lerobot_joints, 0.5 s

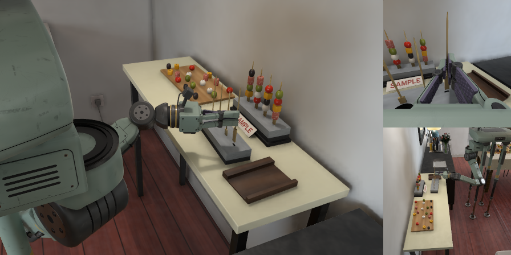R joints -116 47 77 121 71 44 45, 677 236 132, 91 -42 -1, -42 -91 0, 2. Torso joints 599. Base. Camera 182 -425 598, 41 74 -53, 88 -47 4
{"j1.pos": -116.0, "j2.pos": 47.1, "j3.pos": 77.4, "j4.pos": 120.8, "j5.pos": 70.9, "j6.pos": 44.3, "j7.pos": 45.2, "grip.pos": 2, "t1.pos": 598.6, "forward.pos": 0.0, "left.pos": 0.0, "turn_left.pos": 0.0}

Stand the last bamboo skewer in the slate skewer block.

{"j1.pos": -116.8, "j2.pos": 45.4, "j3.pos": 79.0, "j4.pos": 120.0, "j5.pos": 71.2, "j6.pos": 44.9, "j7.pos": 47.3, "grip.pos": 0, "t1.pos": 598.6, "forward.pos": 0.0, "left.pos": 0.0, "turn_left.pos": 0.0}
